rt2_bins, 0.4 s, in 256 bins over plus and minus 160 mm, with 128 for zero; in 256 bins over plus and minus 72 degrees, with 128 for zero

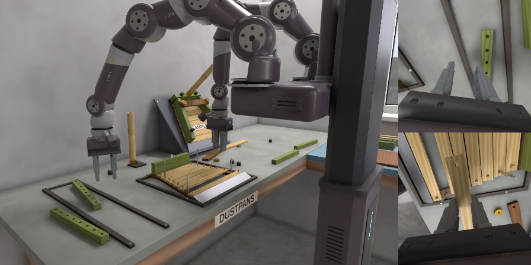R 340 -45 104, 0 -1 -100, 100 1 0, 26. L 463 383 78, 0 0 -100, 46 89 0, 39. Base. Camera -307 820 388, 64 -74 -20, -75 -66 0

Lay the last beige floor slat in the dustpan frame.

0 105 201 136 128 128 128 255 179 153 130 128 128 151 149 128 128 128
